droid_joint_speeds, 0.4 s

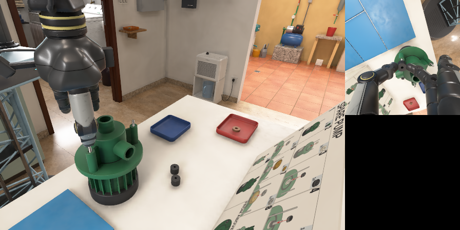R joints 66 45 72 111 -46 64 -111, 627 -146 229, -4 3 -100, -73 69 5, 18, tips 0 -23 175, 30 102 174, 0 19 178, -30 94 177. Torso joints 565. Base. Camera 897 -412 467, -29 81 -51, 94 35 3

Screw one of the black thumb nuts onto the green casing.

[0.00, 0.01, -0.01, 0.01, -0.01, -0.01, 0.00, 0.98, 0.000, 0.000, 0.000, 0.000, 0.000, 0.000, 0.000, 0.000, 0.000, 0.000, 0.000, 0.000, 0.000, 0.000, 0.000, 0.000]
